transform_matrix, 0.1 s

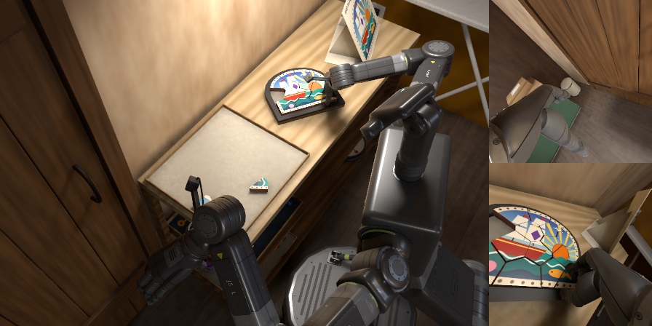R 291 -498 39, -1 1 -100, 26 -96 -1, 17, tips 15 22 125, 15 64 126, 6 43 69, -9 41 62, -21 39 56. L 446 396 364, 0 0 -100, -76 -65 0, 96, tips 15 12 123, 21 -106 124, 4 -106 125, -13 -107 122, -28 -104 102. Base. Camera 189 665 1240, 20 -54 -82, -95 -33 -1
right matrix: 0.964 0.264 -0.012 0.291 0.264 -0.964 0.008 -0.498 -0.009 -0.011 -1.000 0.039; gripper: 0.017; thumb: 0.015 0.022 0.125; index: 0.015 0.064 0.126; middle: 0.006 0.043 0.069; ring: -0.009 0.041 0.062; little: -0.021 0.039 0.056
left matrix: 0.645 -0.764 -0.001 0.446 -0.764 -0.645 -0.005 0.396 0.003 0.004 -1.000 0.364; gripper: 0.096; thumb: 0.015 0.012 0.123; index: 0.021 -0.106 0.124; middle: 0.004 -0.106 0.125; ring: -0.013 -0.107 0.122; little: -0.028 -0.104 0.102
base: 0.000 0.000 0.000

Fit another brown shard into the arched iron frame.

right matrix: 0.964 0.264 -0.011 0.291 0.264 -0.964 0.008 -0.498 -0.009 -0.010 -1.000 0.039; gripper: 0.002; thumb: 0.016 0.027 0.123; index: 0.016 0.059 0.125; ring: -0.010 0.041 0.062
left matrix: 0.645 -0.764 -0.002 0.446 -0.764 -0.645 -0.005 0.396 0.003 0.005 -1.000 0.364
